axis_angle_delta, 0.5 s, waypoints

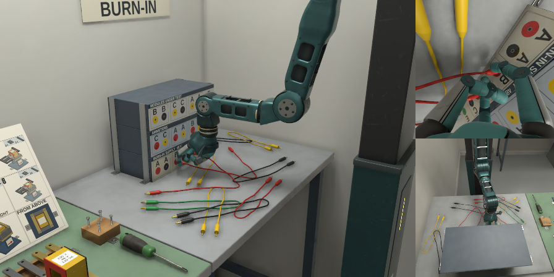R 503 52 885, 64 1 -77, 77 0 64, 30, tips 0 30 107, 17 10 152, -17 10 152. Base. Camera -317 1080 1441, 54 -77 -34, -82 -58 -1

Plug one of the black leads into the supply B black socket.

position: -6.9 -4.4 3.3; rotation: 0.01 0.13 -0.99 17.0; thumb: 0.0 0.0 -0.1; index: 0.0 0.0 0.0; middle: 0.0 0.0 0.0
base: 0.0 0.0 0.0
